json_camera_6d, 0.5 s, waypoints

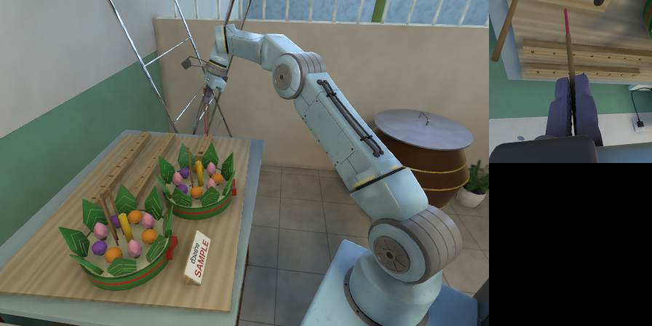R -130 -212 922, -39 84 39, 35 52 -78, 5. Base. Camera 547, 1 -83 -56
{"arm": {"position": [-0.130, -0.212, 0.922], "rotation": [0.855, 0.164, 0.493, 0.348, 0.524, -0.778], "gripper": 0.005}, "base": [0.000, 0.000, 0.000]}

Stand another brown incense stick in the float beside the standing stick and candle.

{"arm": {"position": [-0.139, -0.181, 0.837], "rotation": [0.589, -0.171, 0.790, 0.780, 0.376, -0.500], "gripper": 0.000}, "base": [0.000, 0.000, 0.000]}
